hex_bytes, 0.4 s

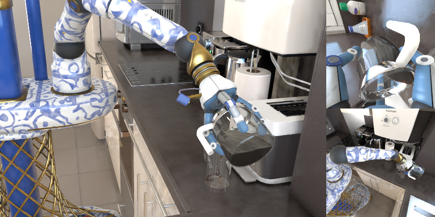R 173 317 637, 42 60 -69, 19 68 71, 97, tips 0 -59 147, 48 27 146, -48 28 146. Camera 495, 1 38 93, 100 -2 0

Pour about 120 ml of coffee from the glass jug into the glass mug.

7F07E08048B27AA7E36B5800800800800800800800800800
